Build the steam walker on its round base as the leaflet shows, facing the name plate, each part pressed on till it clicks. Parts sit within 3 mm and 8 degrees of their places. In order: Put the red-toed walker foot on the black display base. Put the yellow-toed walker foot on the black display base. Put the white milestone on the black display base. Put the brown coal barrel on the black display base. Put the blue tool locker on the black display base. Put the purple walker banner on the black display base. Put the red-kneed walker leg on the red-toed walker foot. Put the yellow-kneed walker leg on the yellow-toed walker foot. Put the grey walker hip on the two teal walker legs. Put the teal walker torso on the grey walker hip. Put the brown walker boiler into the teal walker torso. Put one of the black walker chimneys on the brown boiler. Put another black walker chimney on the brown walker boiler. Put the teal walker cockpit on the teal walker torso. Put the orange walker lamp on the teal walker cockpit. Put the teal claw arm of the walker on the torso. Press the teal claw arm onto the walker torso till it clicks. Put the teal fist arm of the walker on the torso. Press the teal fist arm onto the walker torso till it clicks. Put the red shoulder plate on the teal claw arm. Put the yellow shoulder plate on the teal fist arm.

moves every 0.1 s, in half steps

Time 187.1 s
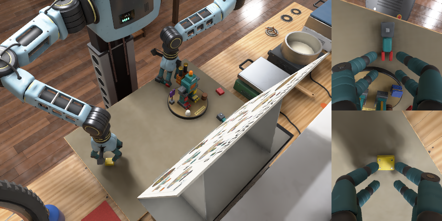C554 R448720355500600500400500496026t519479631i519521631m481521631r481479631e383634381 L504716446500600500553500585030t519523631i519476631m481477631r481523631e565639488

hold
L501512504
hold
hold
hold
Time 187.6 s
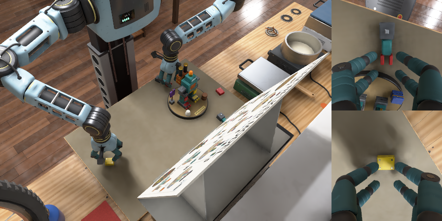C554 R448720355500600500400500496026t519479631i519521631m481521631r481479631e383634381 L504719447500600500553500585030t519523631i519476631m481477631r481523631e565641488

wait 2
R501498504
R503498505
L500500502
R503498505
hold
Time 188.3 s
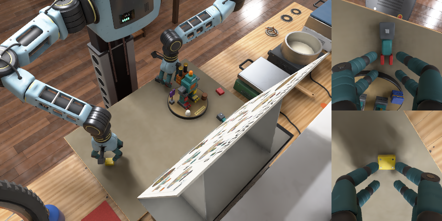C554 R449720356500600500400500496026t519479631i519521631m481521631r481479631e383634381 L504719447500600500553500585030t519523631i519476631m481477631r481523631e565641488

hold
hold
L497506503
L495512503
L495518503
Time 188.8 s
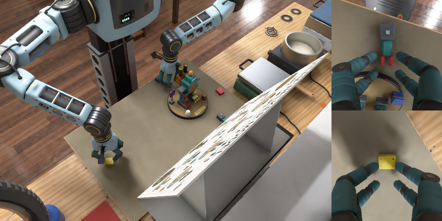C554 R449720356500600500400500496026t519479631i519521631m481521631r481479631e383634381 L504720447500600500553500585030t519523631i519476631m481477631r481523631e565641488

L497520503
L499518504
L501514504
hold
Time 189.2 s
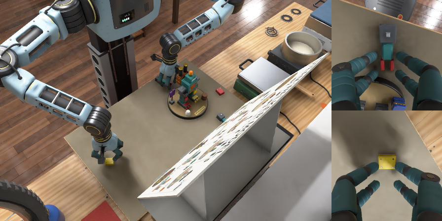C554 R449720356500600500400500496026t519479631i519521631m481521631r481479631e383634381 L504723447500600500553500585030t519523631i519476631m481477631r481523631e564643487

hold
L500500502
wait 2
L500500502t500489500i500512500m500512500r500489500
L500502502
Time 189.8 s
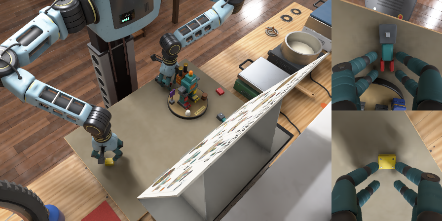C554 R449720356500600500400500496026t519479631i519521631m481521631r481479631e383634381 L504723447500600500553500585026t519520631i519478631m481479631r481522631e564643487

Lt500490500i500511500m500511500r500489500
L500502502t500494497i500511496m500511496r500489496
Lt500484491i500525486m500522488r500478488
Lt500476486i500536476m500530480r500469479
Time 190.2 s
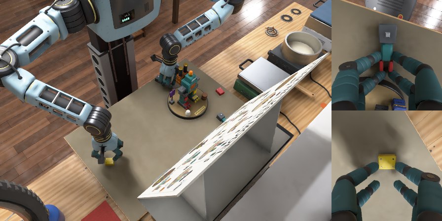C554 R449720356500600500400500496026t519479631i519521631m481521631r481479631e383634381 L504723447500600500553500585013t519514631i519485632m481491630r481510630e564644487

L500498502m500525481
L501494504t499475487i500537475m500526481r500473481
L501480504
L502460502500498498500
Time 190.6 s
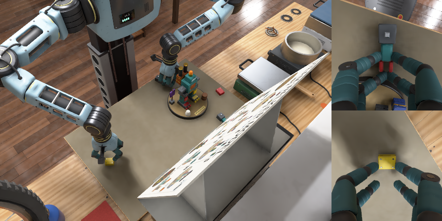C554 R449720356500600500400500496026t519479631i519521631m481521631r481479631e383634381 L504723447500600500553500585011t518513630i519486631m481496627r481505627e564643487

L502432498500484498500
L503406495500466500500
L506386491500450500500
L507374489500442500500
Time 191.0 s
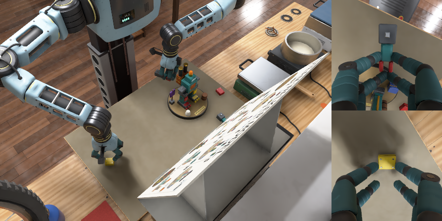C554 R449720356500600500400500496026t519479631i519521631m481521631r481479631e383634381 L504709446500600499540500592011t518513630i519486631m481496627r481505627e566637488

L509368488500438500500
L507370487500434500500
L509382486500428500500
L510400484502420500500e496448501
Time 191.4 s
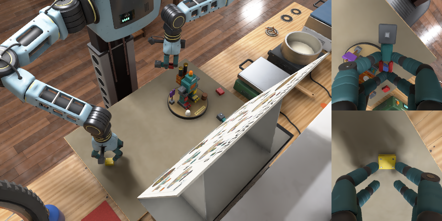C554 R449720356500600500400500496026t519479631i519521631m481521631r481479631e383634381 L506688443500600499504501600011t518513630i519486631m481496627r481505627e566628490

L510420482502410500500e494456499
L511436480500404500500e494462499
L513448480500400500500e492466498
L513454478500398500500
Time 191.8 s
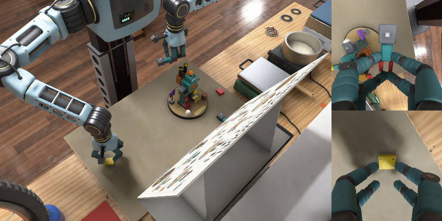C554 R449720356500600500400500496026t519479631i519521631m481521631r481479631e383634381 L508676440500600500453500588011t518513630i519486631m481496627r481505627e565621490

L513458478500396500500
L513464478498396500500t501476487i499538474
L513474478498394500500
L513482478498394500500
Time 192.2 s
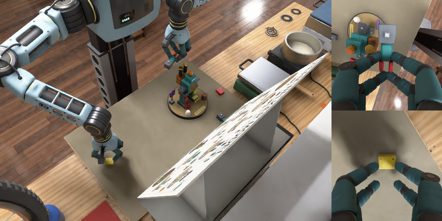C554 R449720356500600500400500496026t519479631i519521631m481521631r481479631e383634381 L510670435500600500411500547011t519513630i519486631m481496627r481505627e564617489

L513492478500392500500e493480496
L513496478500392500500
L513498478498392500500
L513498478498394500500
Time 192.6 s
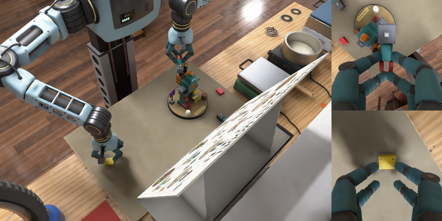C554 R449720356500600500400500496026t519479631i519521631m481521631r481479631e383634381 L512669431500600501401500487011t519513630i519486631m481496627r481505627e563614488

L513498478498394500500
L513498478498394500500
L513500478498392500500
L516500477500392500500e488482491
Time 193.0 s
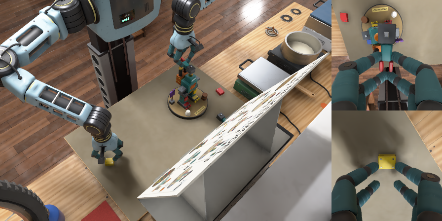C554 R449720356500600500400500496026t519479631i519521631m481521631r481479631e383634381 L514669427500600500426500432011t519513630i519486631m481496627r481505627e561612487

L516498477500392500500
L513498478500392500500
L513498478498392500500
L513500478498394500500
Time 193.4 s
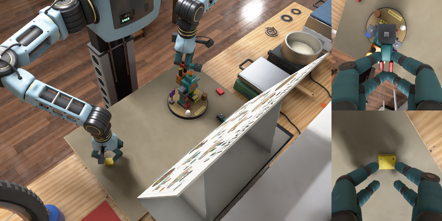C554 R449720356500600500400500496026t519479631i519521631m481521631r481479631e383634381 L516669423500600500479500402011t519513630i519486631m481496627r481505627e559609486

L513498478498394500500
L513498478500394500500
L513498478500392500500
L514498476500392500500
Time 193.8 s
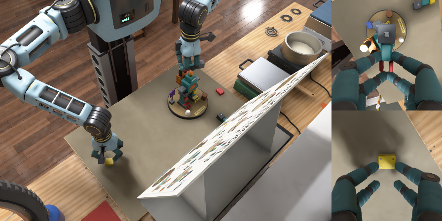C554 R449720356500600500400500496026t519479631i519521631m481521631r481479631e383634381 L519669419500600500539500408011t519513630i519486631m481496627r481505627e558607485

L513500478498392498500e482482488
L513500478498394498500e480480487
L515498479498394500500
L513498478498394500500
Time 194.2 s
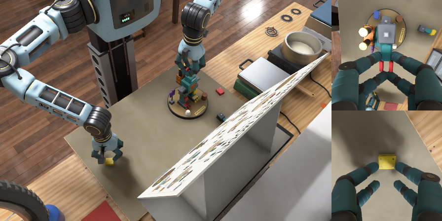C554 R449720356500600500400500496026t519479631i519521631m481521631r481479631e383634381 L521670414500600500585500447011t519513630i519486631m481496627r481505627e555604483

L513498478498392500500t499476488
L513500478500392500500
L513500478500392500500
L513506478498394500500
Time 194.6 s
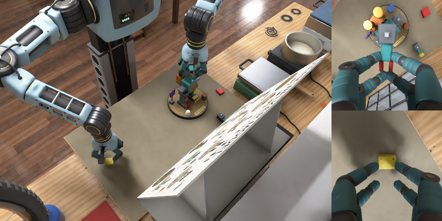C554 R449720356500600500400500496026t519479631i519521631m481521631r481479631e383634381 L523670410500600500600500506011t519513630i519486631m481496627r481505627e552602480

L513520478498396500500
L513538480498400500500
L512564484498418500500
L509584490498442500500
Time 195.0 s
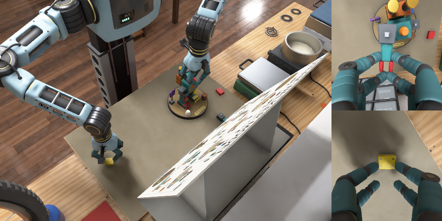C554 R449720356500600500400500496026t519479631i519521631m481521631r481479631e383634381 L525675406500600500581499559011t519513630i519486631m481496627r481505627e549603477

L505584495498468500500
L502568500
L500542502
hold
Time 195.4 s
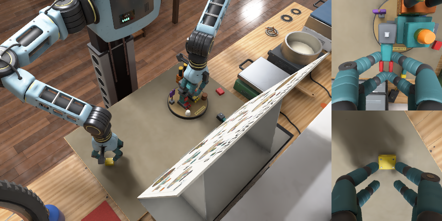C554 R449720356500600500400500496026t519479631i519521631m481521631r481479631e383634381 L526687405501600500571499570011t519513630i519486631m481496627r481505627e549608474

hold
L501500504
L501498504500498502500
hold
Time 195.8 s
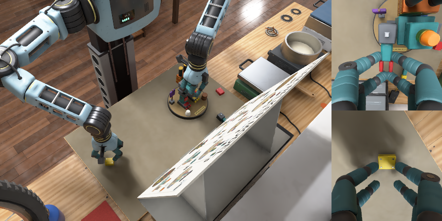C554 R449720356500600500400500496026t519479631i519521631m481521631r481479631e383634381 L526688405501600500571500570011t519513630i519486631m481496627r481505627e549608474

hold
Rt500490500i500509500m500510500r500491500 L501506506497498503500t500477488i500538473
L500512508497496505500
Rm500508500 L500516508497494505500
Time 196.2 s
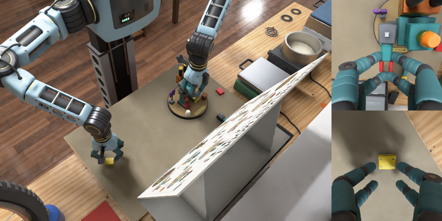C554 R449720356500600500400500496038t519472632i519527631m481527631r481474631e383634381 L526689406499600499570502571011t519513630i519486631m481496627r481505627e550608475

L501514506e502502500
L501512506
Rr500499500 L499510504
L499510504
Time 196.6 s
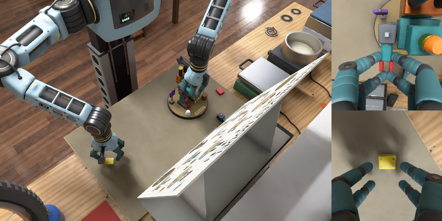C554 R449720356500600500400500496044t519470631i519530631m481530631r481470631e383634381 L526691406497600498569503572011t519513630i519486631m481496627r481505627e551609475

L502512502
L502510502
hold
hold
